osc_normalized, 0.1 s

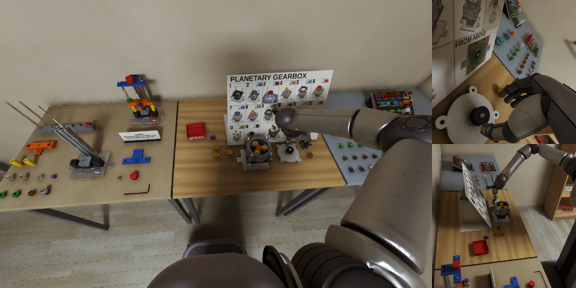R 491 -355 78, 0 0 -100, 0 -100 0, 46, tips 13 10 104, 17 69 106, 3 69 105, -10 70 102. Base. Camera 121 -7 669, 55 -4 -83, -7 -100 0

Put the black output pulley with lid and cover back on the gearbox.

[0.002, 0.003, -0.053, 0.001, 0.000, -0.014, -0.16, 0.000, 0.000, 0.000, 0.000, 0.000, 0.000, 0.000, 0.000, 0.000, 0.000, 0.000, 0.000, 0.000, 0.000, 0.000]
